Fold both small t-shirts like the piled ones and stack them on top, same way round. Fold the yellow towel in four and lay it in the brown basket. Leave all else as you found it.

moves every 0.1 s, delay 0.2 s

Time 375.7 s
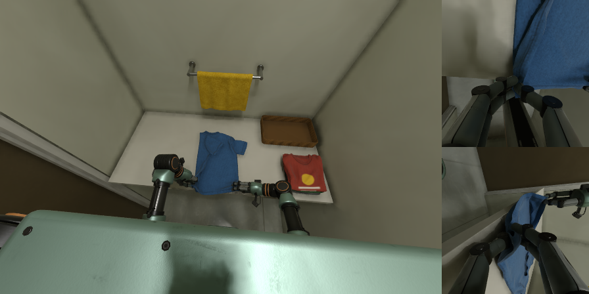C557 R517689310413544521457410511000t500494646i512501646m488506648e561630225 L463682314524597500597476502000t500506645i512496646m488495647e442630235 E505557

L514503498501500494500
L514505498500500494500
L513506498500500495500
L511506498500500496500
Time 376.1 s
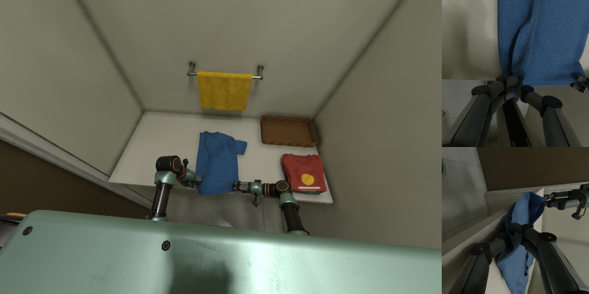C557 R517689310413544521457410511000t500494646i512501646m488506648e561630225 L470683313533595501595467502000t500506645i512496646m488495647e444630234 E505557

L508504498500500497500
hold
hold
hold
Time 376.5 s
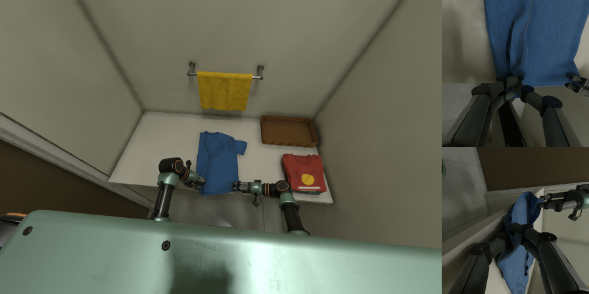C557 R517689310413544521457410511000t500494646i512501646m488506648e561630225 L474685313537593501593463502000t500506645i512496646m488495647e445630233 E505557

hold
L500501499501500499500
L501502499501500498500
L502503498500500496500
L503503499500500495500
L502503499500500496500
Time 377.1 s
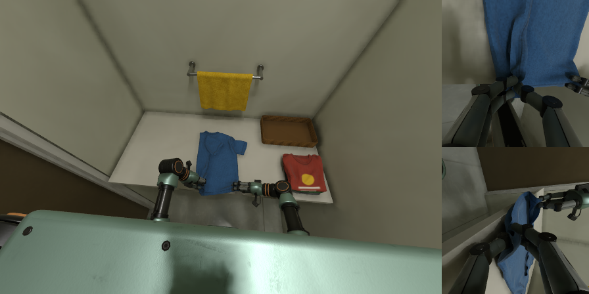C557 R517689310413544521457410511000t500494646i512501646m488506648e561630225 L474686313539592501592461502000t500506645i512496646m488495647e445630233 E505557

L501502499
L501501499501500499500
hold
hold
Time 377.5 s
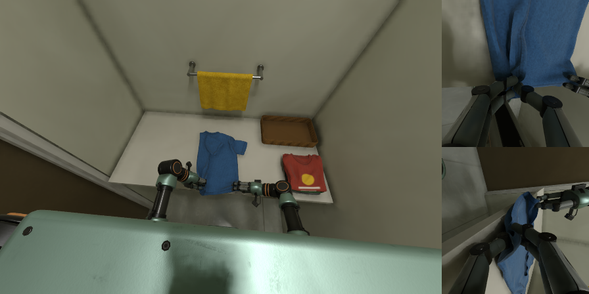C557 R517689310413544521457410511000t500494646i512501646m488506648e561630225 L475687313543590501590457502000t500506645i512496646m488495647e443630233 E505557

hold
hold
L500499499500500499500t500473483i500521488m500523487
L501498497t500484489i500511492m500512492
L502498496500500499500t500506498i500492499m500493498
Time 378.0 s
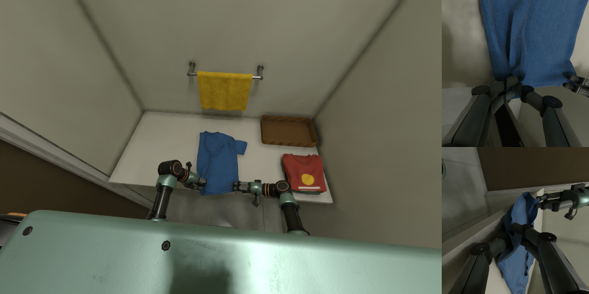C557 R517689310413544521457410511000t500494646i512501646m488506648e561630225 L475687313544590502590456502000t500506645i512496646m488495647e443630233 E505557

L502498496500500499500t500521501i500478501m500479500
L502498497500500498500t500525502i500476501m500476501
L502498497t500521502i500480501m500479501
L501498497500500499500t500509500i500491500m500491500
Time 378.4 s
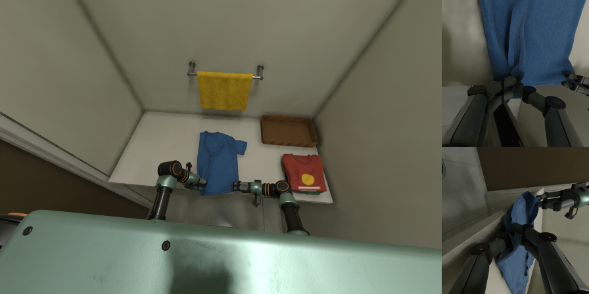C557 R517689310413544521457410511000t500494646i512501646m488506648e561630225 L476687312545589501589455502003t500510643i512490645m488490645e443630232 E505557

L502498496500500499500t500502500
L502498496500500499500
L502498496500500498500
L502498497
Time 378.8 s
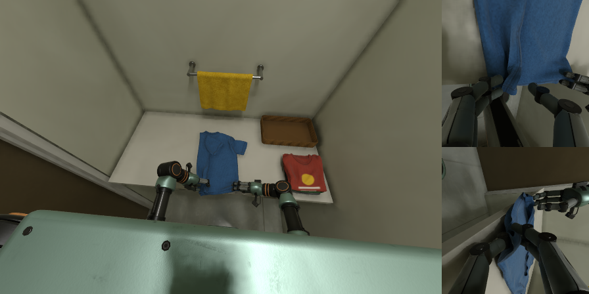C557 R517689310413544521457410511000t500494646i512501646m488506648e561630225 L477686311547588501588453502041t500530645i512472647m488471646e442630231 E505557

L501498497500500499500
L502498497500500499500
L502498497500500499500
L502498497500500499500
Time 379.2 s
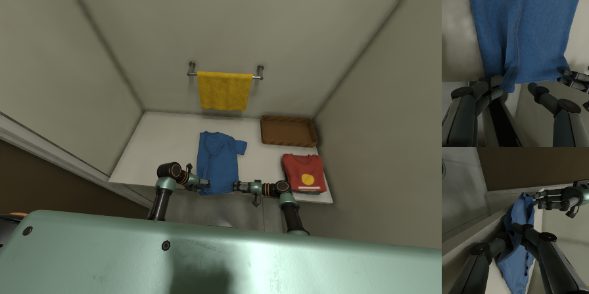C557 R517689310413544521457410511000t500494646i512501646m488506648e561630225 L478686310548588501588452502041t500529645i512472647m488471646e442630230 E505557

L501498497500500498500
L501498496
L502498496
L502499496500500499500
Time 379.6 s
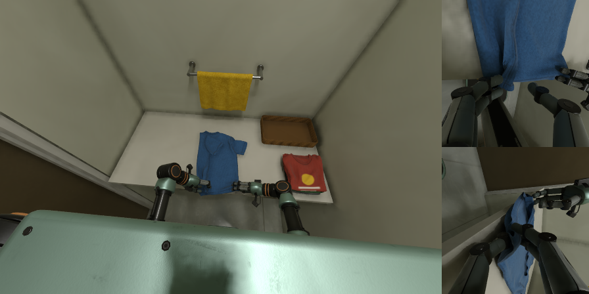C557 R517689310413544521457410511000t500494646i512501646m488506648e561630225 L478685309550587501587450502041t500529645i512472647m488471646e442629229 E505557

L502499497
L501499498500500499500
hold
hold
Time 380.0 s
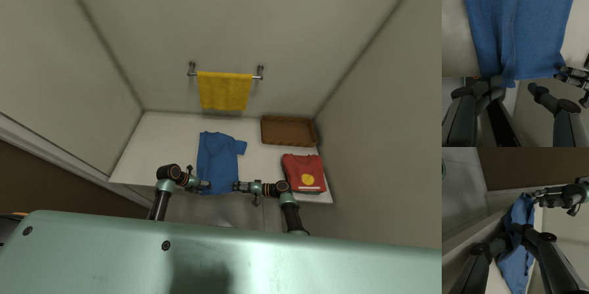C557 R517689310413544521457410511000t500494646i512501646m488506648e561630225 L479685308551586501586449502041t500529645i512472647m488471646e442629228 E505557

hold
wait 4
L500500501
L500500503
L500501506
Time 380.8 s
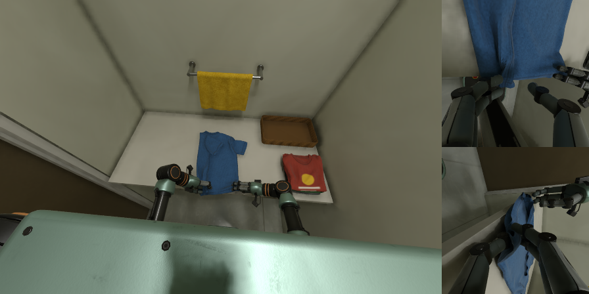C557 R517689310413544521457410511000t500494646i512501646m488506648e561630225 L479685308552586501586448502041t500529645i512472647m488471646e442629228 E505557

L501501507
L502501507
L504501505501501499500
L506501503501501498500
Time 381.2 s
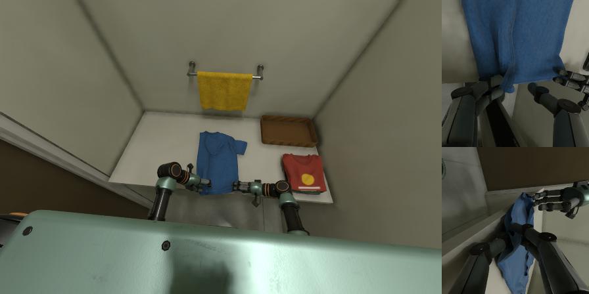C557 R517689310413544521457410511000t500494646i512501646m488506648e561630225 L480686311552586501586448502041t500529645i512472647m488471646e442630231 E505557

L508500501501500498500
L509499499500499498500
L510499498500500497500
L509499499500500497500
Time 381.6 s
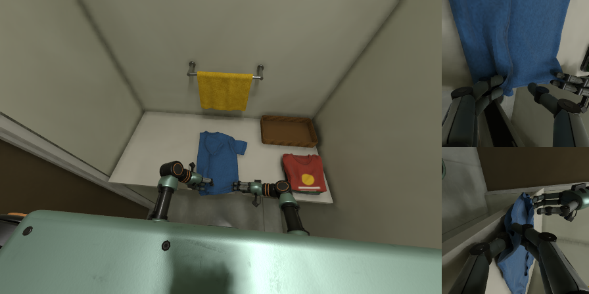C557 R517689310413544521457410511000t500494646i512501646m488506648e561630225 L483686312554584501584446501041t500529645i512472647m488471646e444630232 E505557

L509499500500500497500
L507497500
L505494499
L503492499
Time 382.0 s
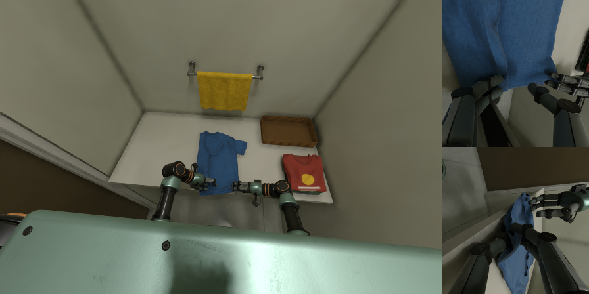C557 R517689310413544521457410511000t500494646i512501646m488506648e561630225 L487686312557582501582443502041t500529645i512472647m488471646e446630232 E505557

L502490498
L501490499
L501490499
L501492500
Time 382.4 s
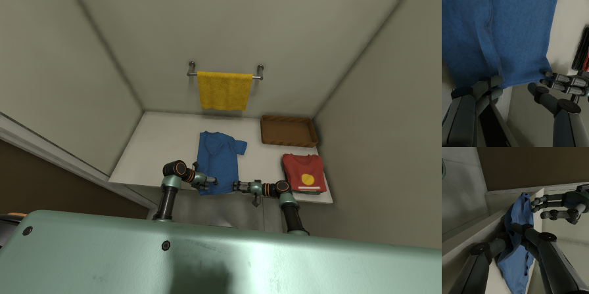C557 R517689310413544521457410511000t500494646i512501646m488506648e561630225 L488683312557582501582443502041t500529645i512472647m488471646e448630232 E505557

L501494499
hold
hold
hold
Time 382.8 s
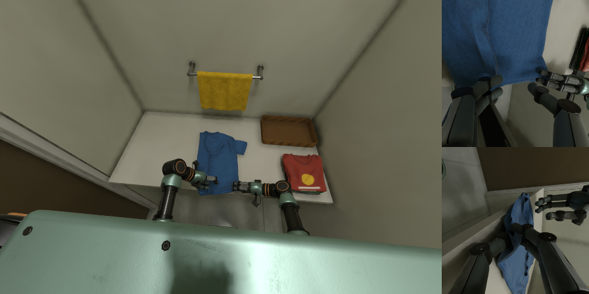C557 R517689310413544521457410511000t500494646i512501646m488506648e561630225 L488680312557582501582443502041t500529645i512472647m488471646e449629232 E505557

R500499499
R501499499
R502499498 B500502500
R503499498 B501503500
R503499498 B501504500
R504499498 B501505500
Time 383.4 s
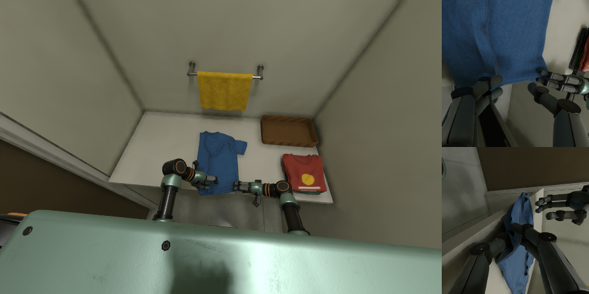C557 R518688309413544521457410511000t500494646i512501646m488506648e561630225 L488680312557582501582443502041t500529645i512472647m488471646e449629232 E505557

R505500497 B501506500
R506500496 B502507500
R507499496 B502507500
R508499497 B502508500
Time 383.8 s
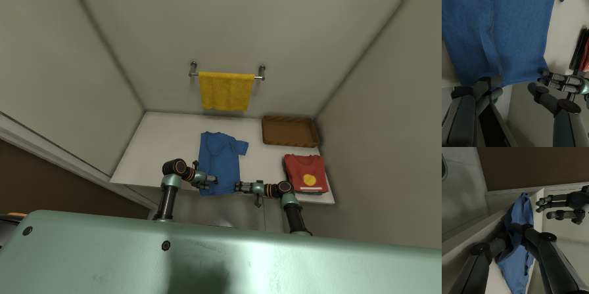C557 R520689309413544521457410511000t500494646i512501646m488506648e563630224 L488680312557582501582443502041t500529645i512472647m488471646e449629232 E505557

R509499497 B502509500
R510499496 B502511499
R510499495 B503511499
R510500495 B503512500
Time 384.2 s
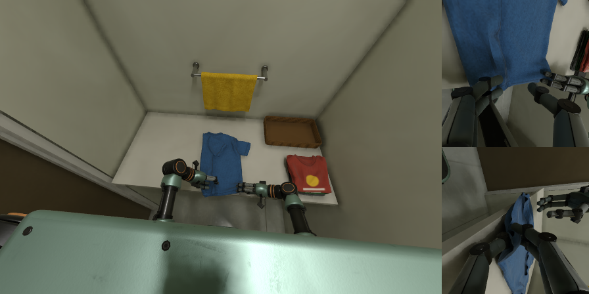C557 R523688308413544521457410511000t500494646i512501646m488506648e566630223 L488680312557582501582443502041t500529645i512472647m488471646e449629232 E505557

R511499495 B503512500
R513499495 B503513500
R514499495 B503514500
R514499495 B503515500
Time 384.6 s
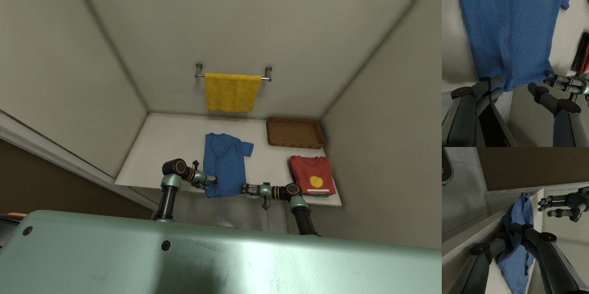C557 R528689306413544521457410511000t500494646i512501646m488506648e570629222 L488680312557582501582443502041t500529645i512472647m488471646e449629232 E505557

R514499494 B503515500
R514499494 B504515500
R515500494 B504516499
R516500494 B504516499
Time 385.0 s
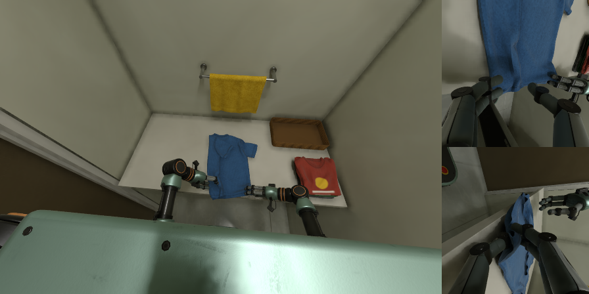C557 R534688304413544521457410511000t500494646i512501646m488506648e575628221 L488680312557582501582443502041t500529645i512472647m488471646e450629232 E505557

R516499494 B504516500
R516499493 B504517500
R516499493 B504518500
R516499494 B504518500
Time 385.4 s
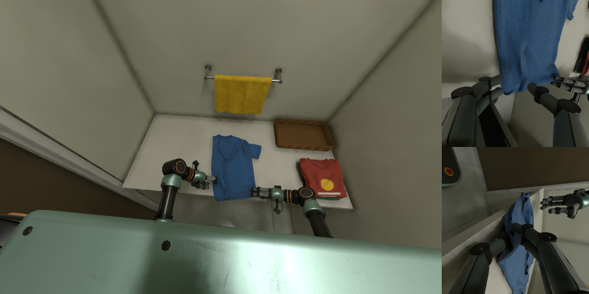C557 R541688302413544521457410511000t500494646i512501646m488506648e580627219 L488680312557582501582443502041t500529645i512472647m488471646e450629232 E505557

R517499494 B504518500
R517499493 B504518499
R516499493 B504517499
R517500493 B504518500
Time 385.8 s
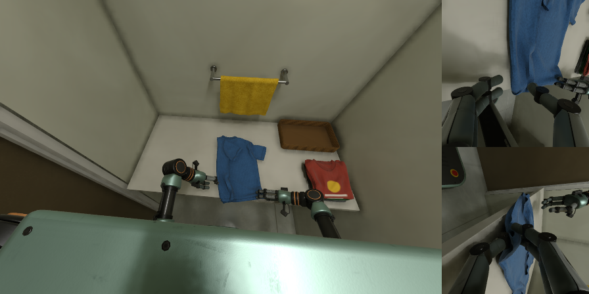C557 R548689299413544521457410511000t500494646i512501646m488506648e585625218 L488680312557582501582443502041t500529645i512472647m488471646e450629232 E505557

R517499494 B504518500
R517499494 B504518500
R516499493 B504517499
R517499493 B504517499
